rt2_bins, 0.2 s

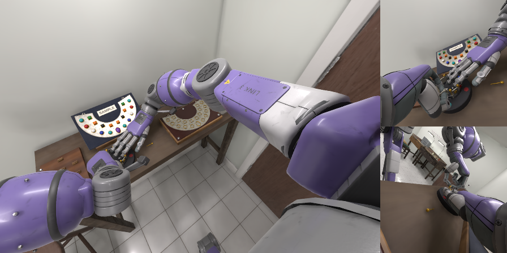R 530 -43 -11, 0 34 -94, -44 85 30, 30, tips 55 104 74, 27 144 96, 4 153 102, -18 145 97. L 454 54 39, 28 -6 -96, -90 -36 -24, 0, tips 20 -36 107, 20 -52 107, 6 -45 62, -10 -43 56. Base. Head -34 52. Camera 147 -41 509, 51 -34 -78, -56 -83 0

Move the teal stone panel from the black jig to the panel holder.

0 128 128 128 128 128 128 216 128 128 128 128 128 128 128 128 128 128 128 128 128 128 131 128 128 128 255 128 128 128 128 128 128 128 128 128 128 128 128 128 128 128 128 128
